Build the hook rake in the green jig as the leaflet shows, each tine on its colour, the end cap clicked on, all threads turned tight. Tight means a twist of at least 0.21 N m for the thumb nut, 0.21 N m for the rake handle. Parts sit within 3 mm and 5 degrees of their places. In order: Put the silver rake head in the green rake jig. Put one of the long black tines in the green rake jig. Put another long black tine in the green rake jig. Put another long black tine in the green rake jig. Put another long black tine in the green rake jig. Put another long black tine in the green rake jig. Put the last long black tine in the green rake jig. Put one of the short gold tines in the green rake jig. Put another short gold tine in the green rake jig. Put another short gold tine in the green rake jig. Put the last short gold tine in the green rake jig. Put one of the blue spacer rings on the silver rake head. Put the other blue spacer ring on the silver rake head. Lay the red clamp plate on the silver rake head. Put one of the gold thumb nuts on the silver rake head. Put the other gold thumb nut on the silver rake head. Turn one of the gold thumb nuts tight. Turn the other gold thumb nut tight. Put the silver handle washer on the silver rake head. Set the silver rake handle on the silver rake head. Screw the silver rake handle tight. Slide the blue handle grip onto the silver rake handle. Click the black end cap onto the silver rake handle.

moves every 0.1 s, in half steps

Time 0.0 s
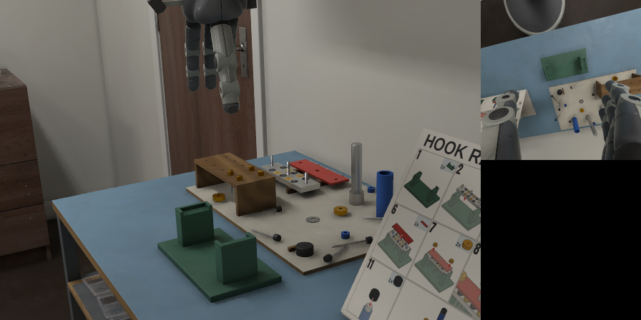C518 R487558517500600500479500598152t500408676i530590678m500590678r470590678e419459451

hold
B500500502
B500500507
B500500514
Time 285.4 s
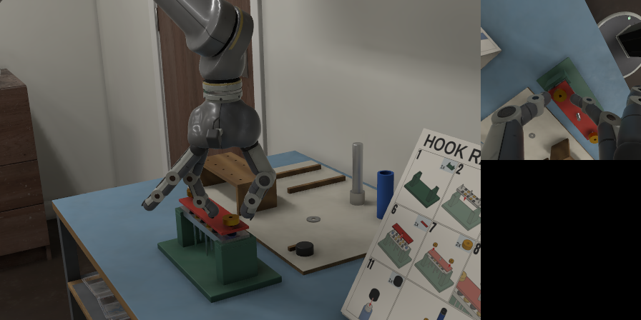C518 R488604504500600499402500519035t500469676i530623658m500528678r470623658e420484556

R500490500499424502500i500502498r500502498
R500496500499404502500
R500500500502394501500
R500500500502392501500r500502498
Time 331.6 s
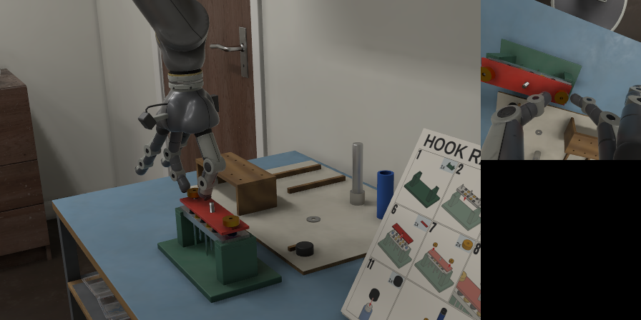C518 R471606537500600500432500573035t500470676i530622659m500528678r470622659e413460515

hold
R500502500
hold
hold
Rt500505500i500503498m500494500r500503498
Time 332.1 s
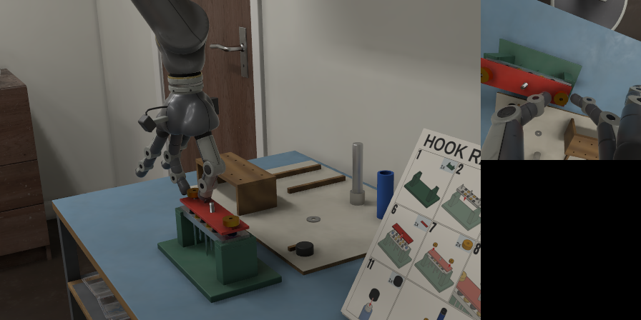C518 R471607537500600500432500574035t500470676i530622659m500528678r470622659e414460516

R498500499
Rm500494500
Rt500505500m500494499
Rt500505500m500498499
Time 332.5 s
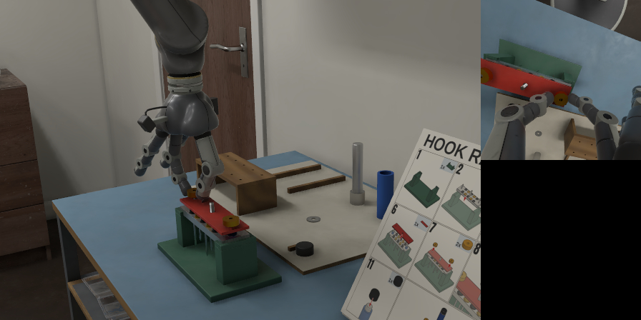C518 R471607537500600500432500574024t500475676i530624657m500522678r470624657e413460516

R500500500500506500500
R500500500500526500500t500502499i500499501m500495498r500499501
R500500500500552500500t500504498i500495505m500488496r500495505
R499500502500578500500t500508497i500493506m500483494r500493506
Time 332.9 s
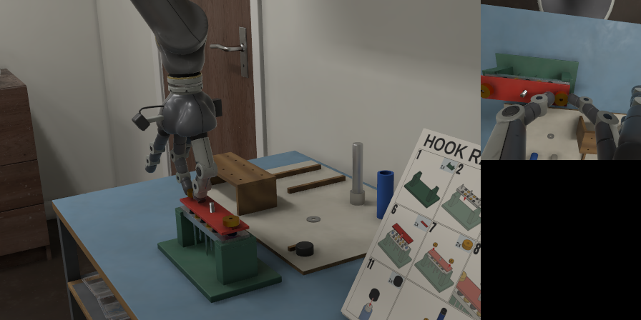C518 R471607537500600500457500590022t500476676i530622659m500522678r470623659e413460517

R500500500500598500500i500493506r500493506e489502532
R501498498500606500500i500492506r500492506
R500498500500608500500i500492506m500485495r500492506
R500498500500608500500i500492506r500492506
